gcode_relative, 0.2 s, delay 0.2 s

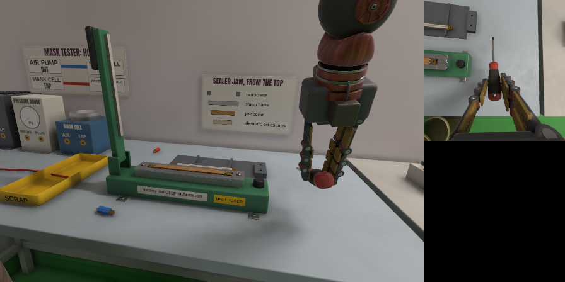R 362 -537 123, 32 -14 -94, -13 -99 11, 32. Base. Camera -34 -313 296, 96 -4 -29, -4 -100 3

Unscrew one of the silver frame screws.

G91 G1 X14.2 Y22.0 Z30.4 A-0.5 B9.0 C3.1 S0.0
